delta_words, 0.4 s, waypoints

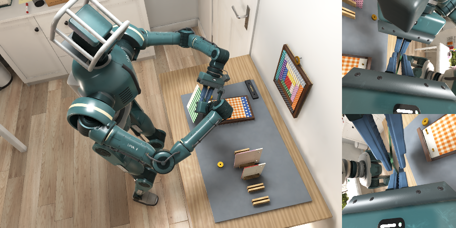R 14 1038 728, -42 74 53, 87 49 1, 3. L 35 1001 748, -38 69 -61, -87 -50 -2, 14. Base. Camera 1237, -9 82 57, 99 11 0

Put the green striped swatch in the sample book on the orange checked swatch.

R right 0 close 3 L right 0 tipaway 0 close 14 B500500500
